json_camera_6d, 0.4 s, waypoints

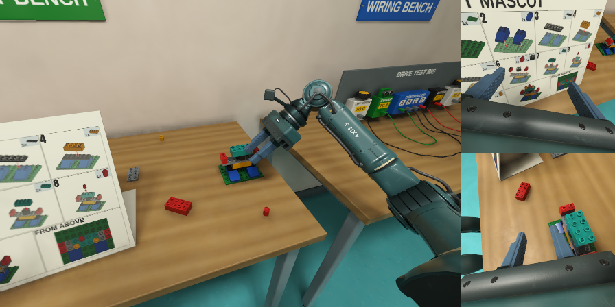R 57 1 510, -70 65 28, -19 -55 81, 42. L -442 94 226, 10 1 99, 99 8 -10, 110. Base. Camera 414, 0 -82 -57
{"right": {"position": [0.057, 0.001, 0.510], "rotation": [-0.686, -0.517, -0.513, -0.189, -0.553, 0.811], "gripper": 0.042}, "left": {"position": [-0.442, 0.094, 0.226], "rotation": [0.079, -0.997, 0.003, 0.991, 0.079, -0.104], "gripper": 0.110}, "base": [0.000, 0.000, 0.000]}

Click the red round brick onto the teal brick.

{"right": {"position": [0.113, 0.113, 0.471], "rotation": [-0.616, -0.634, -0.468, -0.048, -0.563, 0.825], "gripper": 0.042}, "left": {"position": [-0.443, 0.095, 0.226], "rotation": [0.079, -0.997, 0.003, 0.992, 0.078, -0.104], "gripper": 0.110}, "base": [0.000, 0.000, 0.000]}
